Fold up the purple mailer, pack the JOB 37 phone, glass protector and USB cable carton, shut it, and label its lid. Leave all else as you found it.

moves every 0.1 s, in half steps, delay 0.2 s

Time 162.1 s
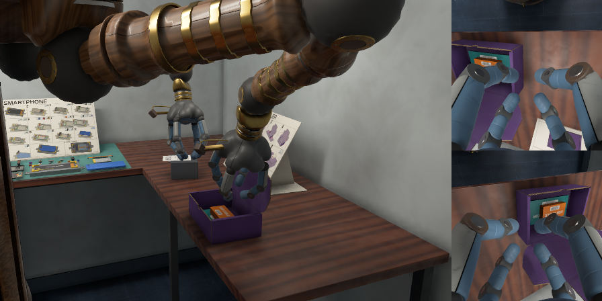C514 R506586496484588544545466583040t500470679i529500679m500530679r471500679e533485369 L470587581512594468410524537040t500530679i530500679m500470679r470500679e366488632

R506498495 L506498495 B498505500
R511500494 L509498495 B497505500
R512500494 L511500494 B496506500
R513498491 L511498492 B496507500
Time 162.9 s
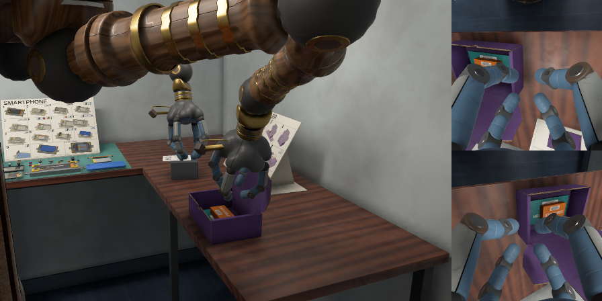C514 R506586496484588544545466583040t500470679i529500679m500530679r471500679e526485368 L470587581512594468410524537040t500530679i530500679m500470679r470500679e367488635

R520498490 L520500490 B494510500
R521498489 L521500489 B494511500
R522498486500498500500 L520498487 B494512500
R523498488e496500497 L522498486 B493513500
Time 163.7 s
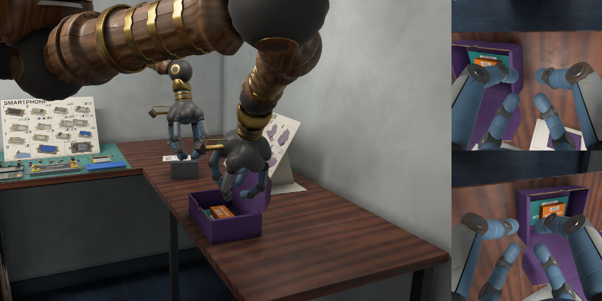C514 R506586496483588544544467583040t500470679i529500679m500530679r471500679e511486367 L470587582512594468411524537040t500530679i530500679m500470679r470500679e368490639

R527498486 L525498487 B492514500
R526498484 L525498487 B492514501
R527498486 L527498486 B492515500
R528500488 L528500485 B492515499
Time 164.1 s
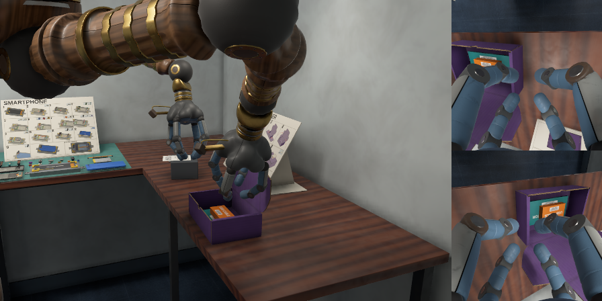C514 R506586496483588544544467583040t500470679i529500679m500530679r471500679e503488367 L470587581512594468410524537040t500530679i530500679m500470679r470500679e368490641

R527500486 L527500486 B492515500
R528498485e499504498 L526498484e537502490 B492515500
R527496486 L526498484 B492515500
R527498486 L525498487 B492515500
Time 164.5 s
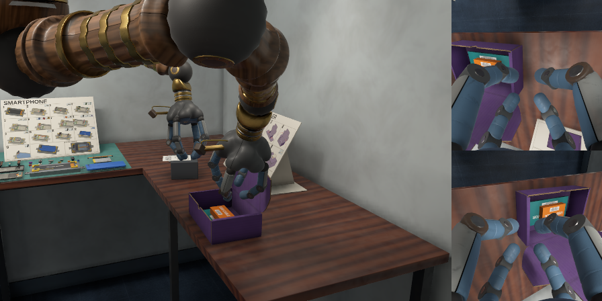C514 R506586496483588544544467583040t500470679i529500679m500530679r471500679e495490368 L470587581512594468410524537040t500530679i530500679m500470679r470500679e369491643

R525498487 L525498487 B492514500
R526498489 L525498487 B493514500
R525498487 L525500487 B493514500
R525500487 L526500489 B493514500
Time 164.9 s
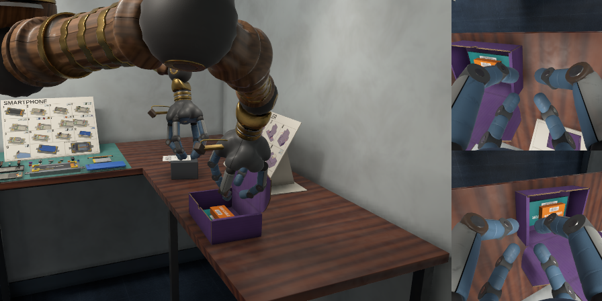C514 R505586496483588544544467583040t500470679i529500679m500530679r471500679e487492370 L469587581512594468411524538040t500530679i530500679m500470679r470500679e369492644

R523498488e504502503 L523498488e531498486 B493513500
R523498488 L521498489e528496488 B493513500
R521498489 L520498487e530508489 B493512499
R520498490 L519498488500498500500 B493512499
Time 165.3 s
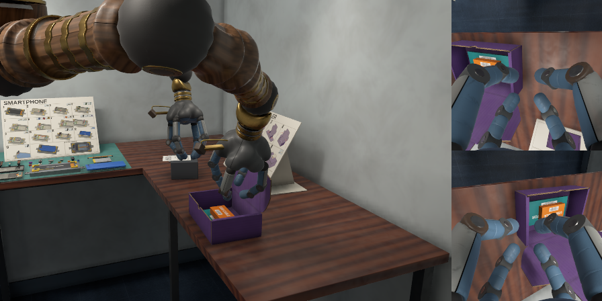C514 R505586496483588544544467583040t500470679i529500679m500530679r471500679e481493372 L469587582512594468411524538040t500530679i530500679m500470679r470500679e369492645

R520498490 L520498490 B494511500
R518500491 L518500491 B495511500
R517498493 L518498491 B495510500
R516498492 L516498492 B495509500
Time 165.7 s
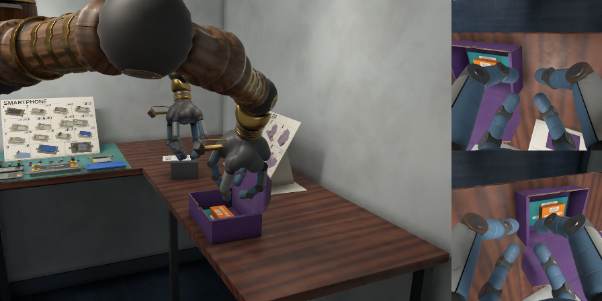C514 R505586496483588544544467583040t500470679i529500679m500530679r471500679e475494374 L469587582512594468410524537040t500530679i530500679m500470679r470500679e368493645

R514496493 L512498494 B495508500
R512496494 L511498492 B496508500
R511498494 L510498493 B496507500
R509498495 L509500495 B497506500
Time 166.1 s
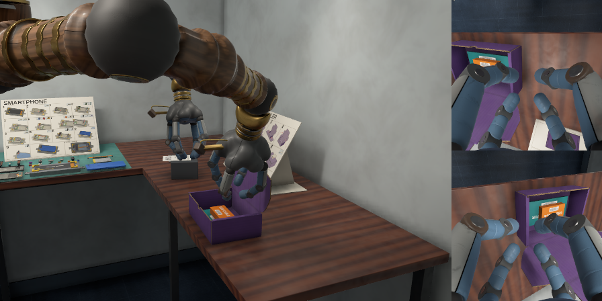C514 R505586496483588544544467583040t500470679i529500679m500530679r471500679e472495375 L469587582512594468410524537040t500530679i530500679m500470679r470500679e368494646

R507498496 L507500496 B497505500
R505498497 L505498497e514500493 B498504500
R503498496 L504498498e511494492 B498503500
R503498496e505496506 L501498497e508498494 B499502500
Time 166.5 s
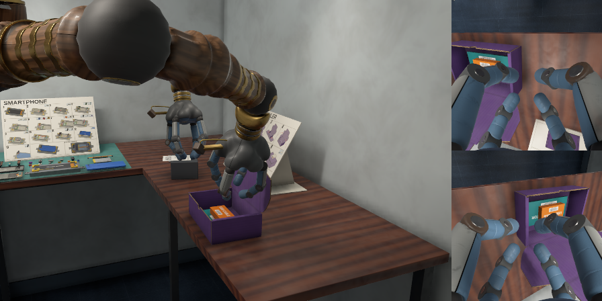C514 R505586497483588544544467583040t500470679i529500679m500530679r471500679e469496376 L469588582512594468410524537040t500530679i530500679m500470679r470500679e368494646

Re505494506 L499498498e505506497
Le504508500 B500501500
L498500501
hold
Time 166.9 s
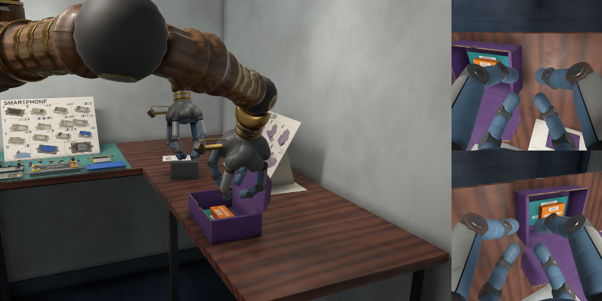C514 R505586496483588544544467583040t500470679i529500679m500530679r471500679e468495377 L469587582512594468410524537040t500530679i530500679m500470679r470500679e368494646

hold
hold
hold
Le499526503
Le495550507
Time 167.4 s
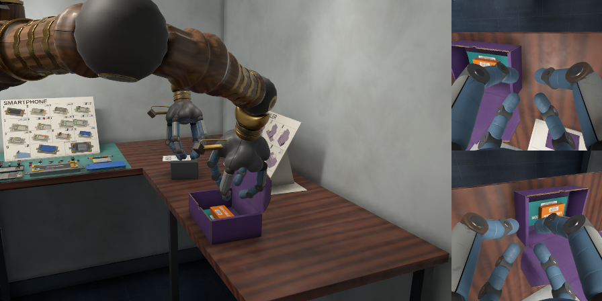C514 R505586496483588544544467583040t500470679i529500679m500530679r471500679e468495377 L469587582512594468410524537040t500530679i530500679m500470679r470500679e368494646

Le497564506
Re505502504 Le497564504
Le500562500
Le499564498
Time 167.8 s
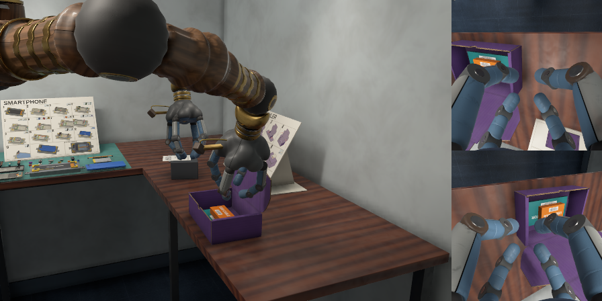C514 R505586497483588544544467583040t500470679i529500679m500530679r471500679e468495377 L469587582512594468410524537040t500530679i530500679m500470679r470500679e366506647

Le500566496
Le501564493
Le502562490
Le502564487
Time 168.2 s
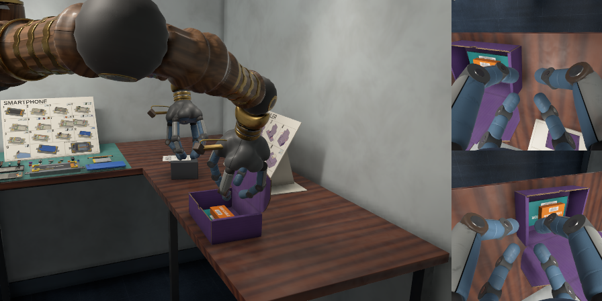C514 R505586496483588544544467583040t500470679i529500679m500530679r471500679e468495377 L469587582512594468410524537040t500530679i530500679m500470679r470500679e365519647

Le503564485
Le505558484
Le506542486
hold
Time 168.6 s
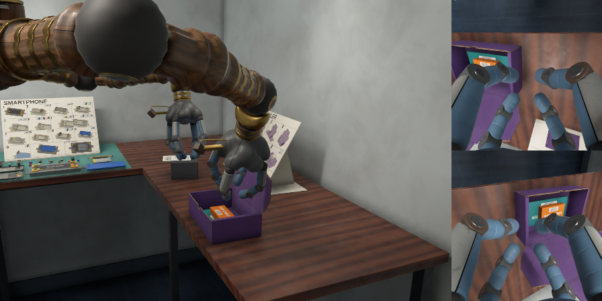C514 R505586496483588544544467583040t500470679i529500679m500530679r471500679e468495377 L469587582512594468410524537040t500530679i530500679m500470679r470500679e364533645

hold
hold
Re504510503
Re501534497
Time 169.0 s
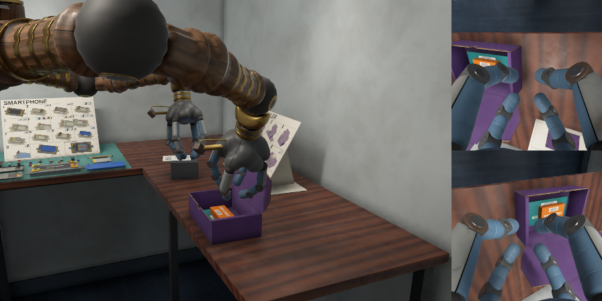C514 R505586496483588544544467583040t500470679i529500679m500530679r471500679e468495377 L469587582512594468410524537040t500530679i530500679m500470679r470500679e364535644

Re498558492
Re499566494
Re500564500
R496500502e498568501
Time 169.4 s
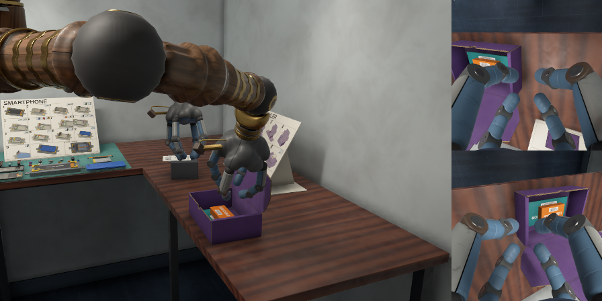C514 R505586496483588544544467583040t500470679i529500679m500530679r471500679e467505375 L469587582512594468410524537040t500530679i530500679m500470679r470500679e364535644

Re497570504
Re496570505
Re495568507
Re498564513
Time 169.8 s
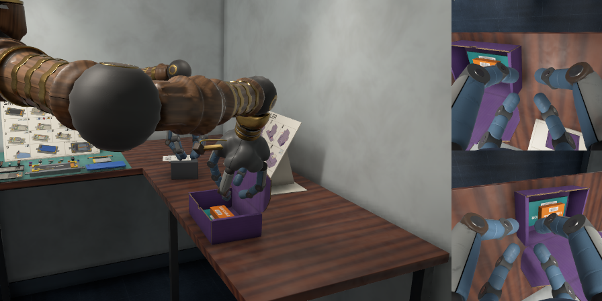C514 R505586497483588544544467583040t500470679i529500679m500530679r471500679e465520374 L469587582512594468410524537040t500530679i530500679m500470679r470500679e364535644

Re496564513
Re495566516
Re495566521
Re497562524
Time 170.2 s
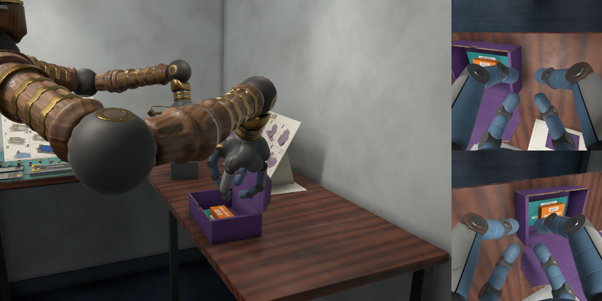C514 R505586496484588544544466583040t500470679i529500679m500530679r471500679e463534376 L469587582512594468410524537040t500530679i530500679m500470679r470500679e364535644

Re495562525
Re494562528
Re493560531
R496498502e494556532
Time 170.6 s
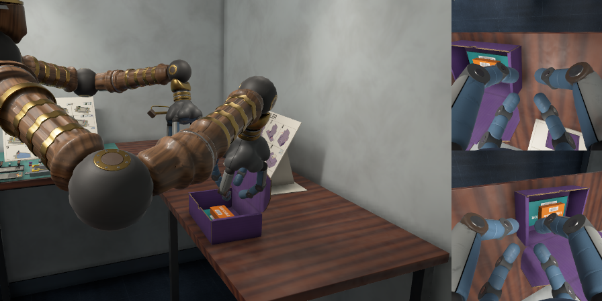C514 R505586496483588544544466583040t500470679i529500679m500530679r471500679e461548380 L469587582512594468410524537040t500530679i530500679m500470679r470500679e364535644

Re495556534
Re498544530
hold
hold
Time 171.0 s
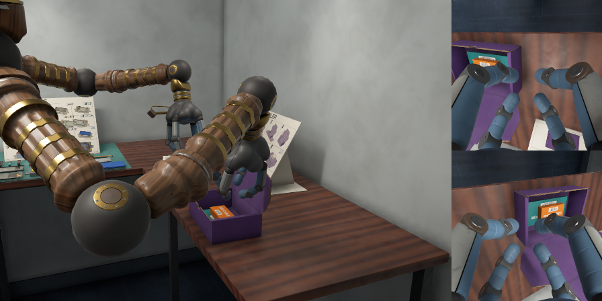C514 R505586497483588544544467583040t500470679i529500679m500530679r471500679e459560386 L469588582512594468410524537040t500530679i530500679m500470679r470500679e364535644

hold
R519494501508500503500 L514494509492500497500
R544488502516500505500 L530490518483500493500
R565484504523500509500 L545488526477500490500
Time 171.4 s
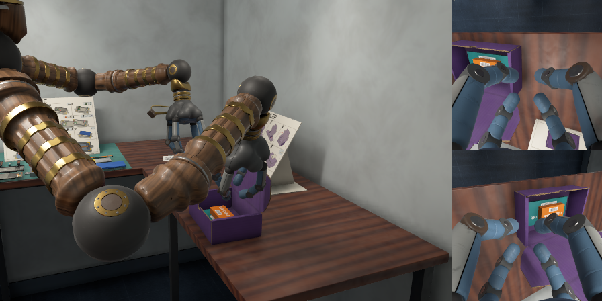C514 R507585497483587546545465582040t500470679i529500679m500530679r471500679e459561387 L470587583513593466410526536040t500530679i530500679m500470679r470500679e365536644

R579482509528500510500 L557486531471500488500
R583482509531500511500 L562482533468500487500
R577484510530502509500e526498536 L562482533468500487500e530518475
R557494515523502506500 L561484531470500486500e535512473
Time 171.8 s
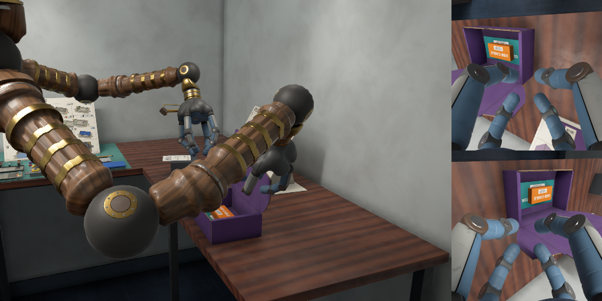C514 R524582498476574562548453575040t500470679i529500679m500530679r471500679e463562393 L483583588519583447413539530040t500530679i530500679m500470679r470500679e367542640

R536502522515502503500 L559486526473500487500e540512468
R510514528508502503500 L548494514477498490500e540514468
R492520533 L538504499483498493500e536510470
R484524535 L525514483491498496500
